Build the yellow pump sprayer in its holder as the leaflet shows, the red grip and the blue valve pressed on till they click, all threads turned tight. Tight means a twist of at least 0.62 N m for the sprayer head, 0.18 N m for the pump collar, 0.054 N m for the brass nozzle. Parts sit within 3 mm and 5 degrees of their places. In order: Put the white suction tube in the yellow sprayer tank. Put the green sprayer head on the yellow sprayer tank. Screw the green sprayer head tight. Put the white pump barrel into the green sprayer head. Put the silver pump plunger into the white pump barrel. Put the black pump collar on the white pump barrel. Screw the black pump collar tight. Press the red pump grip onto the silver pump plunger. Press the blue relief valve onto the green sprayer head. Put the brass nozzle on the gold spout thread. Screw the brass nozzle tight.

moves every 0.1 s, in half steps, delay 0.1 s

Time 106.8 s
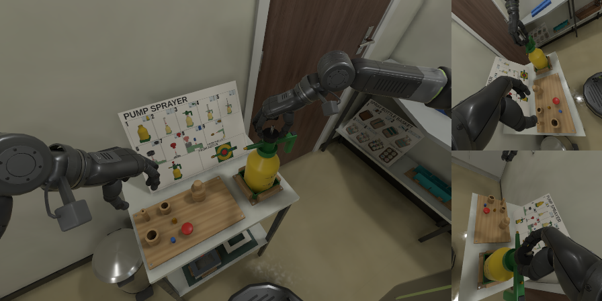C550 R537611359501600500404501527038t514520624i524573625m506574625r490540558l479540553e637562340 L459601303501600500435500424049t515485624i524421625m506421626r490460566l478461560e428573214

R501500497500586500500r499501498l500501498
R501500497500588500500
R501500497500600500500e437472515
R501500497500610500500i499491499r500502499
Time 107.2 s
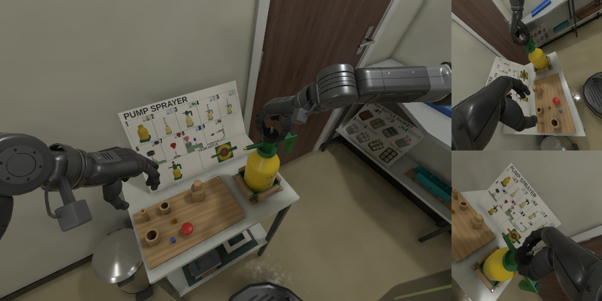C550 R537611359500600500431500572039t515520624i524574625m506574625r490541556l478541551e633558340 L459601303501600500435500424049t515485624i524421625m506421626r490460566l478461560e428573214

R499500498499616498500
R499500498499618498500e385482512
R501500497499618498500e384482504
R501502497499618498500e384454487
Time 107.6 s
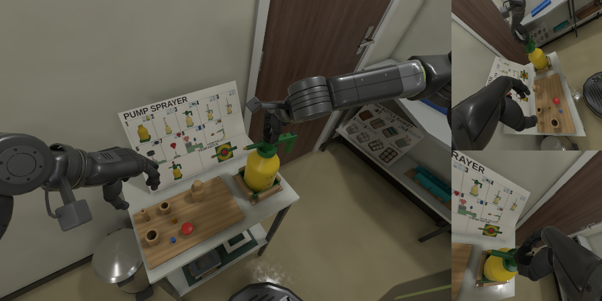C550 R536611359499600500504500600039t515520624i524573625m506574625r490543556l478542551e614553343 L459601303501600500435500424049t515485624i524421625m506421626r490460566l478461560e428573214

R501502497499616498500e386430469
R501500497499616498500e392432461
R501500497497598499500e419468472
R502500499498572501500e448492485
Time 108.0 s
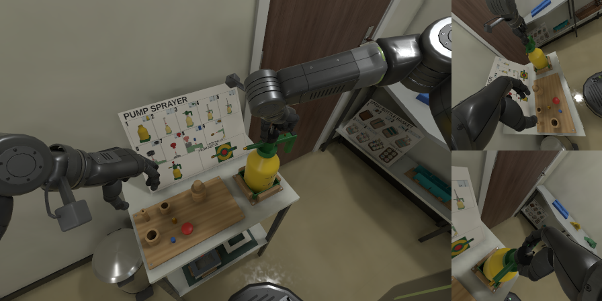C550 R536611359500600501583499556039t515520624i524573626m506574625r490543556l478542551e588541337 L459601303501600500435500424049t515485624i524421625m506421626r490460566l478461560e428573214

R504500499498542501500
hold
hold
hold
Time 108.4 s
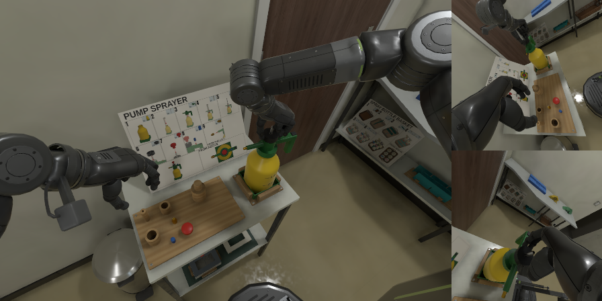C550 R536612359500600500594500534039t514520624i524573626m506574625r490543556l478542551e585541336 L459601303501600500435500424049t515485624i524421625m506421626r490460566l478461560e428573214

hold
Rt501510499i499495499m500495499
Rt500501500i500499500m500499500
R502500499500498500500t500499500i500501500m500501500
R502500499500494500500t500499500i500502500m500502500
R501500497500476500500t500498500i500502500m500502500
R502498499500454500500t500498500i500503500m500502500e525482497
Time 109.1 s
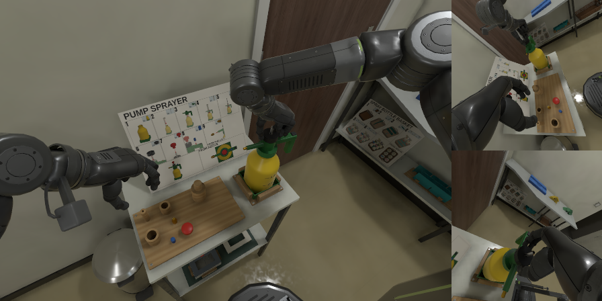C550 R536612359501600500593499537043t515518624i524575626m506576625r490543556l478542551e586541336 L459601303501600500435500424049t515485624i524421625m506421626r490460566l478461560e428573214

R504496499499424503500t500495500i500505500m500505500r500499502l500499501
R504496499499400503500m500504500r500498506l501498505e566474501
R506496498500386500500r500499504l500499504
R506498498500384500500t501499500r500497504l500499503
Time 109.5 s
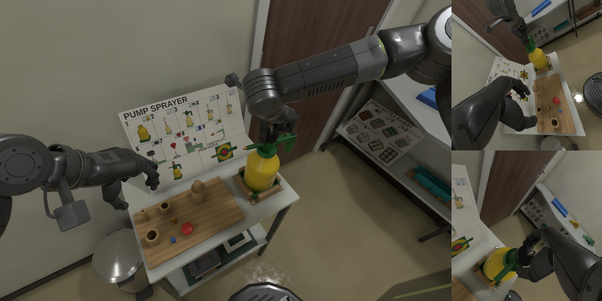C550 R536612359500600499564501577051t514514624i524580626m506580626r490542558l478540553e594537337 L459601303501600500435500424049t515485624i524421625m506421626r490460566l478461560e428573214

R504498499501386502500r500498504l500500502e604504505
R502498499501384502500
R502498499500384500500l501500502e610524498
R504498499500390500500r500500502
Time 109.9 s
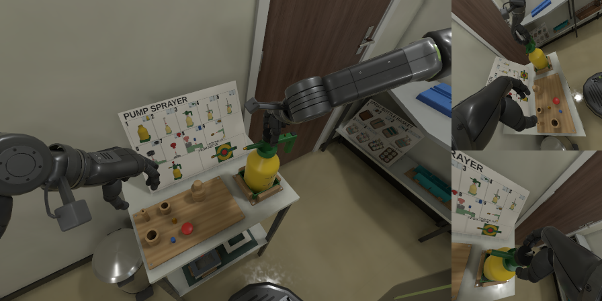C550 R536612359501600500485500599053t515513624i524580626m506581626r490539564l478540557e615537338 L459601303501600500435500424049t515485624i524421625m506421626r490460566l478461560e428573214

R504498501499402503500r500501502l500500502
R504498501499416503500e557528494
R503498501499422503500
R501496502499426503500
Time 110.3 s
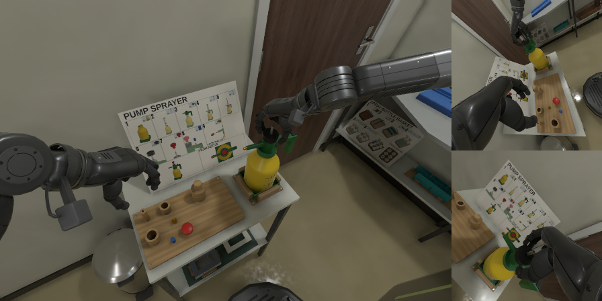C550 R537612358501600500423501564053t515513624i524580626m506581626r490540566l478540559e632544337 L459601303501600500435500424049t515485624i524421625m506421626r490460566l478461560e428573214

R501498502499428503500l501499501e519560512
R501498502501426502500e507578519
R503500501500420500500e497596522
R503498501500412500500e473594525 Le500500500
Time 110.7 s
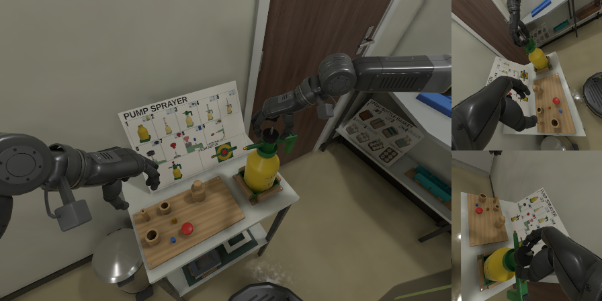C550 R536612359500600500401500517053t515513624i524580626m506581626r490540566l479539560e636554339 L459601303501600500435500424049t515485624i524421625m506421626r490460566l478461560e428573214

R504498499500412500500
R501500497501422502500
R499496498501440502500
R501498497500468500500
